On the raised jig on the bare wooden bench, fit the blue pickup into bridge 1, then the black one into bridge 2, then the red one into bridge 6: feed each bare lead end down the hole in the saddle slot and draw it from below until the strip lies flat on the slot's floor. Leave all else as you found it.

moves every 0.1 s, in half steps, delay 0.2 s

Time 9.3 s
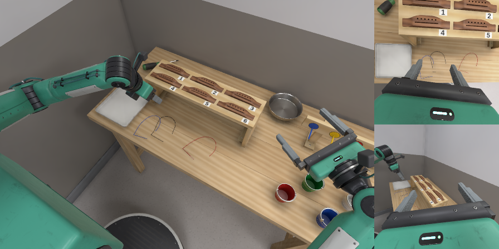C558 R564620327459510591585467542110e538671221 L459668386527591532577500436055e356648370

R446540572483490499500 L458578512499524498500
R442542575482488497500 L456582513500526500500
R444544574480488497500e505492561 L456582513500526500500
R445544576481488499500 L462582513499524498500
R445542576483488499500 L469582515499522498500
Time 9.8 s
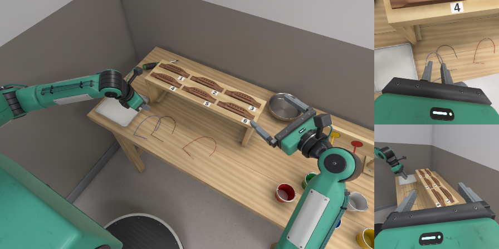C558 R550632347450525583579474556110e541669233 L448690390533591525560500420022e338649364

R444544574480488497500 L480572516500516500500
R446544574480488497500 L488558516502510499500
R448542573483488499500 L496540509
R446542574483488499500 L500522506
R446542574480488497500 L501510504
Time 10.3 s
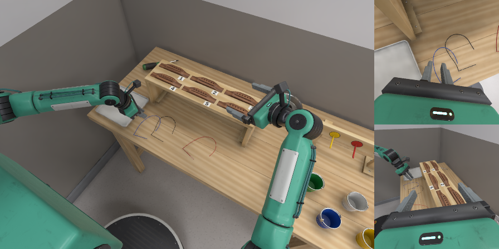C558 R535644369441539570571484569110e540665252 L443708395537591520549500413022e333650360

R448540571480490497500 Le506496507
R454534563485490498500
R460528551487492498500
R473520535491494498500
R485512519496496499500
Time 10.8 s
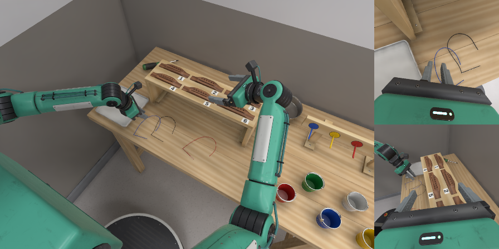C558 R522655389435551556563495578110e536659272 L444710395537591521549500413022e334650361

R493504506
hold
hold
hold
hold
L501498498
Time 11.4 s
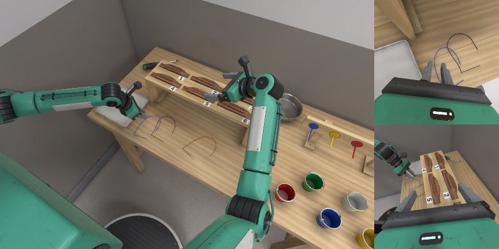C558 R519657392434553554561496579110e535658275 L444710395537591521549500413022e334650361

R501496496 L503496497
hold
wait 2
L503504503500500500493
L509512508
L514522513501496502500
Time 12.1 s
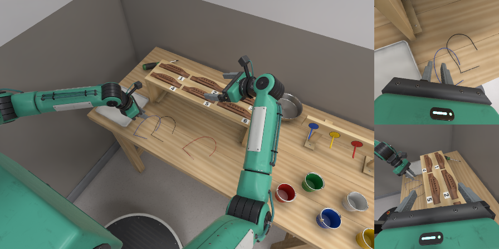C558 R520656392434552554561496579110e535658275 L444709395537591521549500413022e334650361

L519528515
L516528514500496500500
L511522509
L503514503
L500506500
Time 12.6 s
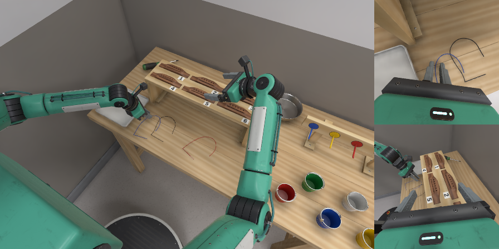C558 R520657392434552554561497579110e535658275 L448717400536591521552500414015e340654361

L499506498
hold
hold
hold
L499504498
L499502498500500500497
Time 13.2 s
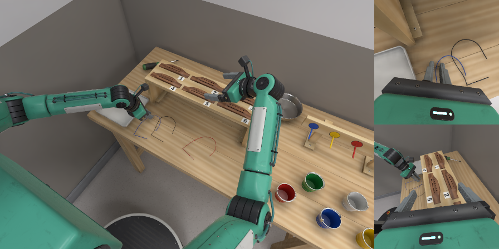C558 R520656391434552554561496579110e535658275 L448717400536591522552500414015e341654361

hold
L501502498500500500497
hold
L501502496500500500497
hold
L501502496500500500497
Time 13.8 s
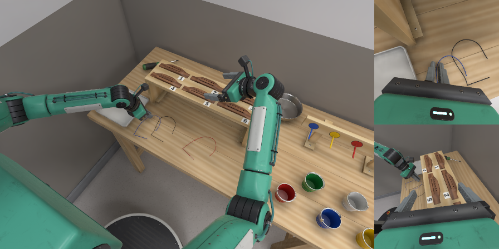C558 R519656392434552554561496579110e535658275 L448717400536591522552500414003e341654361

L503500495
L507498494
L514498490499504498500
L520496488499508498500
L521496486500508500500
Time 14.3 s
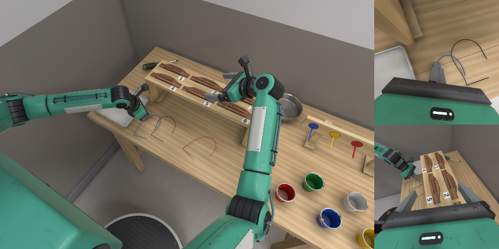C558 R519656392434552554561496579110e535658275 L449717399536591522551500414000e342654361

L520496488500508500500
L516496489500508500500
L510496493500506500518
L505498495
hold
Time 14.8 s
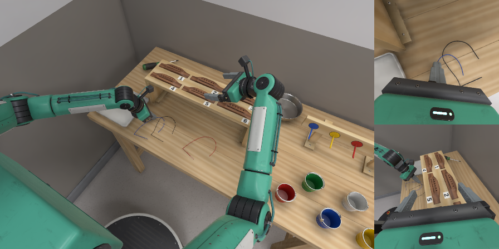C558 R520656392434552554561496579110e535658275 L454717396538591519545500411000e345655362

hold
hold
L499494498500498500500
L501492498500496500500
L505490496497488503500
L509488493493476504504
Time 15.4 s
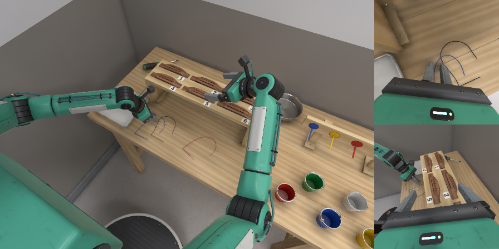C558 R520656392434552554561496579110e535658275 L455717396538591519545500411018e345655362

L514490490491462507500
L516494485488450510500
L518494484486442510500
L520496484484438511500
L522498481484438511500e571522492
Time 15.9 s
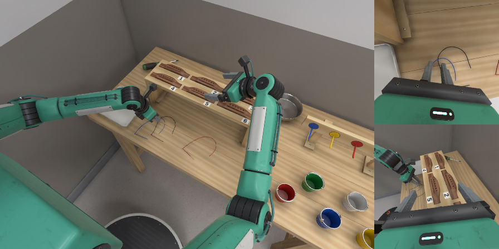C558 R520656392434552554561496579110e535658275 L458715394525594522573496431022e356660360

L520496482486438510500e568516491
L518496482486446508500e561514489
L514498484488456508500
L509498489493468506500
L506498492497480503500
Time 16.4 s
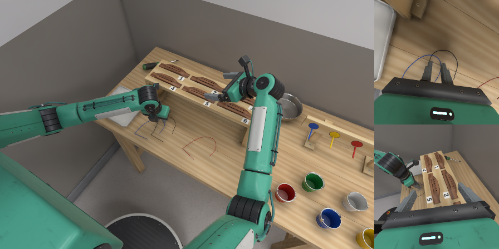C558 R520656392434552554561496579110e535658275 L464714389505599516598498481022e372665356

L501498496498490501500
hold
hold
L501502498496502501493
L503506497490502501500
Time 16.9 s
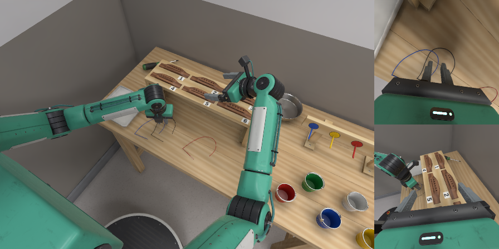C558 R520656392434552554561496579110e535658275 L465714388501599514600500495022e375666355

L503510497485502500500
L503514497485502500500
L501514498488502501500
L501512498492502500500
L501506498496502499500
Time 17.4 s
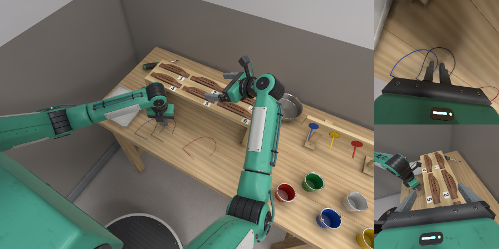C558 R520657392434552554561496579110e535658275 L466717388500600503600500493015e378666355

L499504498
L499504498500500500500
hold
hold
L498504499500500500497
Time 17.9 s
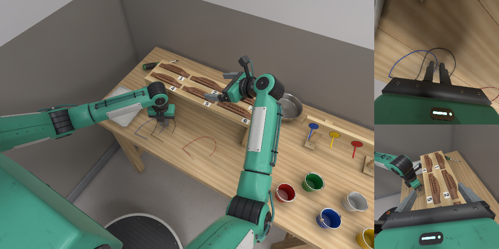C558 R520656391434552554561496579110e535658275 L466718388500600500600500492015e379666355

hold
hold
L501504498499500498497
hold
L499504498500500500497
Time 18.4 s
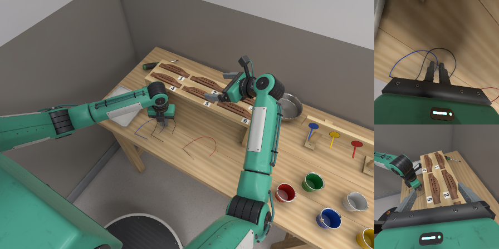C558 R520656391434552554561496579110e535658275 L466718388500600500600500492010e379666355

hold
L501504498499500498497
hold
hold
hold
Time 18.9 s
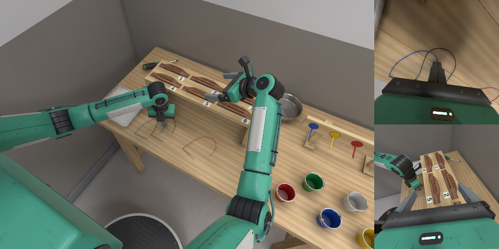C558 R520656391434552554561496579110e535658275 L466718388500600500600500493000e379666355

L501502498
hold
L501500498
L499496496
L496492493502502499500
L488478489505504496500
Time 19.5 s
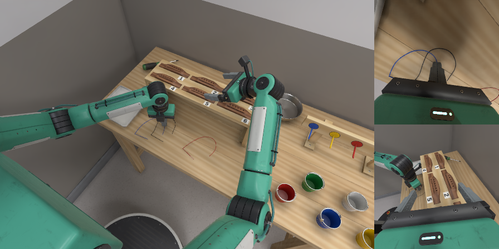C558 R520657392434552554561497579110e535658275 L466718387500600499600500493000e379666355

L481462483510506491500
L467446480519512486500
L458432477527518480500
L456428477531520477500e402488499
L459432480531520477500
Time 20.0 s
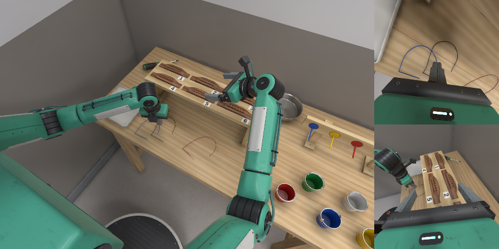C558 R520656392434552554561497579110e535658275 L459707383511598514598491482000e363666354

L468444484524516481500
L480462489515510487500
L490480495509506493500
L497492497
hold
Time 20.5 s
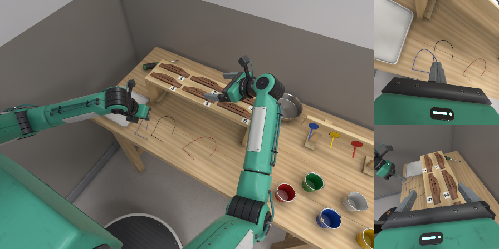C558 R519656392434552554561496579110e535658275 L452694380528591529593481468000e347663354

hold
hold
hold
hold
hold
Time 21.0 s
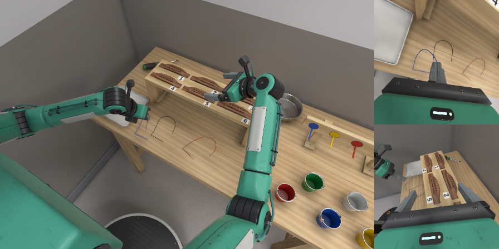C558 R519656392434552554561496579110e535658275 L452694380529591529593481467000e345663353

hold
L498498499502500499500
hold
hold
hold
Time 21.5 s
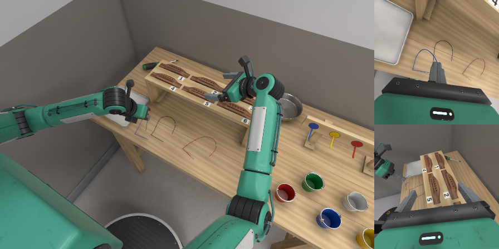C558 R520656392434552554561496579110e535658275 L451694380529591530593481467000e345663353

L497484497502502499500
L495466495504504499500
L489440497508506498500
L486418496512508497500
L486396496515510496500
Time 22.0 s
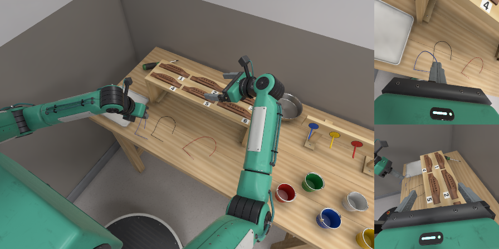C558 R520657392434552554561497579110e535658275 L450686380531589532591481464000e344661355

L493382496517512495500e503462541
L510380497516512498500e528464546
L529384500516510498500e555470547
L551386502513510496500e578470548
L561388503513510496500e593466550
